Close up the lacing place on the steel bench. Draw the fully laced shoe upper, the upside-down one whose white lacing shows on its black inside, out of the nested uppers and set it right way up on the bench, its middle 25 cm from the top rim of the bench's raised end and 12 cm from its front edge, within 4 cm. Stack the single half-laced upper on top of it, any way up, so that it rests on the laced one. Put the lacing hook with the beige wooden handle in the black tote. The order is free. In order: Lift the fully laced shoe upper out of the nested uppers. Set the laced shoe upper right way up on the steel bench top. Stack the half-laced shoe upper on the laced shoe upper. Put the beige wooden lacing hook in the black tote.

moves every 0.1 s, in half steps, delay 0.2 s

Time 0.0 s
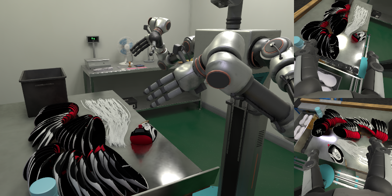C519 R493538572445564447432501573126t500425645i523574647m500574647r477574647e535566653 L517551418448559562574494568126t500576645i523426647m500426647r477426647e610569372

hold
B500503499
B500512495
B500524490
B500535485
B499545482
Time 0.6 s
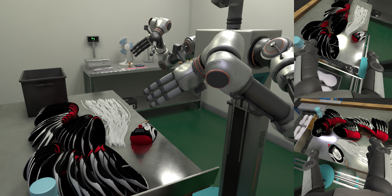C519 R496539571444564448433502574126t500425645i523574647m500574647r477574647e539566650 L517550416449560562575494566126t500576645i523426647m500426647r477426647e610569368

B498553478
B497559476
B496563474
B495565473
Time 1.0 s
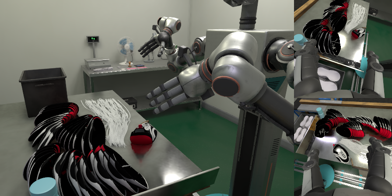C519 R509539557441564452438501578126t500425645i523574647m500574647r477574647e557566634 L520551401453560565579494561126t500576645i523426647m500426647r477426647e610569348

B493564473
B492560475
B492555477
B492548480
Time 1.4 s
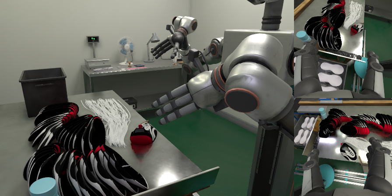C519 R526538539437564457444501583126t500425645i523574647m500574647r477574647e580566613 L525551383459559569583494555126t500576645i523426647m500426647r477426647e609569324

B493539483
B495529487
B496518492
hold
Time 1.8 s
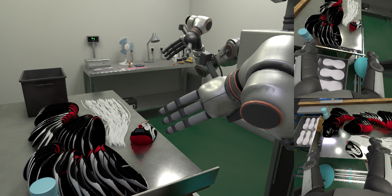C519 R538538528434564461449501586126t500425645i523574647m500574647r477574647e596566599 L528551373463559571586494550126t500576645i523426647m500426647r477426647e609569308

hold
hold
hold
hold
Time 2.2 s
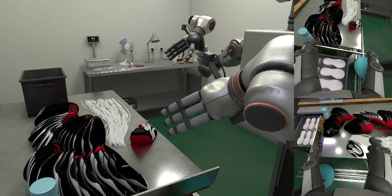C519 R539539529434564461449501586126t500425645i523574647m500574647r477574647e597566598 L528551373463560571586494550126t500576645i523426647m500426647r477426647e609569307

hold
hold
hold
hold
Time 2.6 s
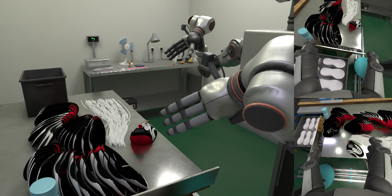C519 R539538528434564461449501586126t500425645i523574647m500574647r477574647e597566598 L528551372463559571586494550126t500576645i523426647m500426647r477426647e609569307

hold
R488516489497502497500t500502500i500498500m500498500r500498500
R473534477493504496500t500508500i500492500m500492500r500492500
R458554466489504495500t500512500i500488500m500488500r500488500
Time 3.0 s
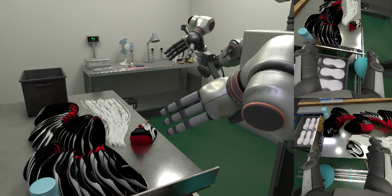C519 R538540527435565461450502587126t500425645i523573647m500573647r477573647e597567598 L528551372463559571586494550126t500576645i523426647m500426647r477426647e609569307

R448568459484506493500t500511500i500489500m500489500r500489500
R441578452483506492500t500509499i500490499m500490499r500490499
R438582446483508492500t500507499i500489499m500489499r500489499
R435584444481508491500t500506500i500489500m500489500r500489500
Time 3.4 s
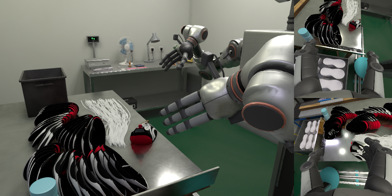C519 R527554518437564456454514587105t500437645i523560647m500560647r477560647e598571596 L528551372463560571586494550126t500576645i523426647m500426647r477426647e609569307

R434586445481508491500t500506500i500488500m500488500r500488500
R432586447481508491500t500507500i500487500m500487500r500487500
R435586446481508491500t500508500i500488500m500488500r500488500
R435586446483508492500t500509500i500488500m500488500r500488500e469566448
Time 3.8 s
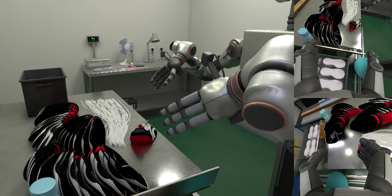C519 R512573506439562452460529587085t500443645i523546647m500546647r477546647e593574593 L528551372463560571586494550126t500576645i523426647m500426647r477426647e609569307

R434586445483508492500t500510500i500488500m500488500r500488500
R432588441481508491500t500510500i500488500m500488500r500488500
R432590441483508492500t500511500i500489500m500489500r500489500
R436588445484508493500t500510500i500495500m500495500r500495500
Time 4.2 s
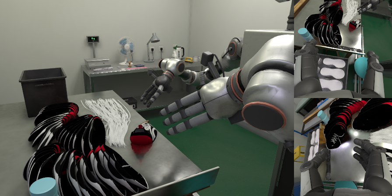C519 R498592494440560447468543584061t500453645i523532647m500532647r477532647e586589580 L528551372463560571586494550126t500576645i523426647m500426647r477426647e609569307

R441584449489506495500t500511500i500495500m500495500r500495500
R448578453491504497500t500512499e483546434
R454572456494502497500t500512499i500498500m500498500r500498500e484538438
R457568459t500504499i500497500m500497500r500497500
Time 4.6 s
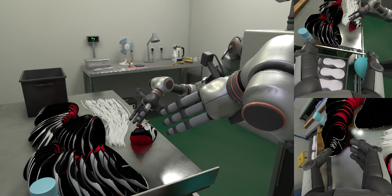C519 R484610483441557444473552581043t500464645i523525647m500525647r477525647e581600566 L528551372463560571586494550126t500576645i523426647m500426647r477426647e609569307

R461564463t500511497i500494498m500494498r500494498
R470552471t500503500i500501500m500501500r500501500
R478536479t500507499i500498499m500498499r500498499
R488520489t500512497i500495499m500495499r500495499
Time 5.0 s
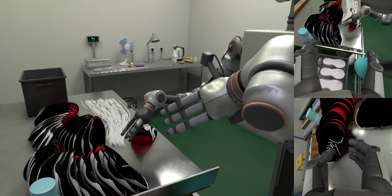C519 R476623475441557443473553581030t500474644i523521646m500521646r477521646e577605556 L528551372463560571586494550126t500576645i523426647m500426647r477426647e609569307

Rt500500501i500502501m500502501r500502501
hold
Rt500494502
R499500499
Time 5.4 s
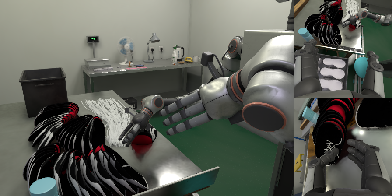C519 R475626474441557443474553581027t500478644i523522646m500522646r477522646e577605554 L528551372463559571586494550126t500576645i523426647m500426647r477426647e609569307

R493506493i500501500m500501500r500501500
R487514485
R480520478501502499500
R477524475503502497500
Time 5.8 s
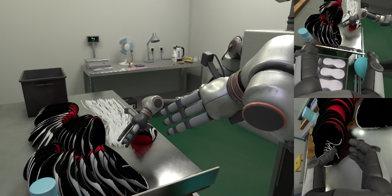C519 R473627472441557443474553581032t500475645i523524647m500524647r477524647e575606552 L528551372463559571586494550126t500576645i523426647m500426647r477426647e609569307

R475524474
R475524474501500499500
R477522478503500500500
R483518483503500500500
